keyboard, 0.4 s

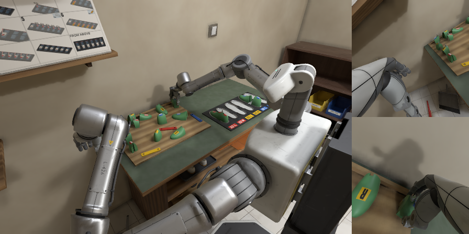R -25 711 1252, 0 100 0, -43 0 90, 51, tips 13 17 134, 26 84 135, 7 84 135, -11 43 72. L -302 512 541, 0 100 0, 70 0 -71, 104, tips 9 10 133, 25 -112 135, 7 -113 135, -11 -113 131. Base. Camera 761, -1 56 83, 100 3 0

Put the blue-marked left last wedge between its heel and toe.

R> d1 w1 x7 thumb 1 5 0 index 0 -4 -1 middle 0 -4 0
